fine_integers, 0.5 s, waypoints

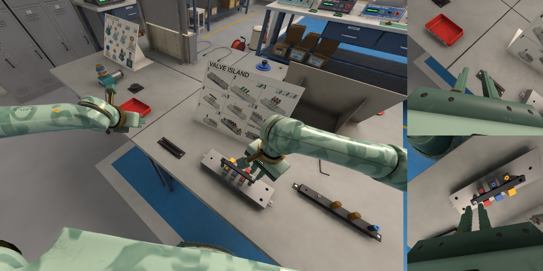R 374 -129 127, 0 1 -100, 71 70 0, 15. L 502 320 177, 64 1 -77, 0 -100 -1, 30. Base. Camera 136 11 601, 61 9 -78, 15 -99 0
37387,-12889,12676,-12110,-28975,-80,1465,50212,32028,17664,-29453,7,-10745,3045,0,0,0

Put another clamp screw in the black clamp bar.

37366,-12887,13573,-12093,-28954,-58,1465,50213,32007,17649,-29435,-16,-10743,3045,-15,243,17
